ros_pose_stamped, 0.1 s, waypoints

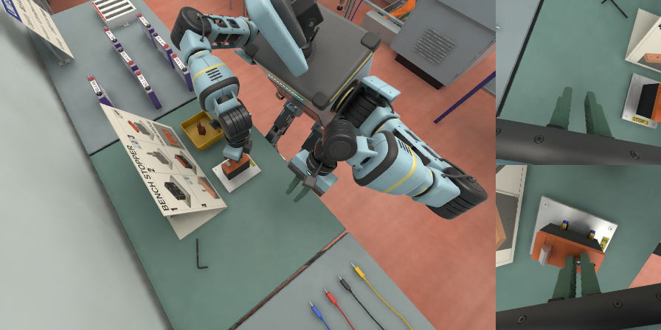R 455 55 97, 1 0 -100, -90 -43 -1, 8. L 449 284 191, 46 -2 -89, -2 -100 1, 20. Base. Camera 671 345 810, -28 -31 -91, -73 68 -1
right_pose: {position: {x: 0.4555, y: 0.0549, z: 0.0970}, orientation: {x: -0.847, y: 0.532, z: -0.004, w: 0.002}}
right_gripper: {position: 0.0083}
left_pose: {position: {x: 0.4491, y: 0.2842, z: 0.1906}, orientation: {x: 0.971, y: -0.010, z: 0.237, w: 0.006}}
left_gripper: {position: 0.0195}
base: {forward: 0.0000, left: 0.0000, turn_left: 0.000}

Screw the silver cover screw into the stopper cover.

right_pose: {position: {x: 0.4546, y: 0.0550, z: 0.0975}, orientation: {x: -0.845, y: 0.534, z: -0.002, w: 0.002}}
right_gripper: {position: 0.0004}
left_pose: {position: {x: 0.4494, y: 0.2837, z: 0.1904}, orientation: {x: 0.972, y: -0.004, z: 0.236, w: 0.006}}
base: {forward: -0.0001, left: 0.0000, turn_left: 0.000}
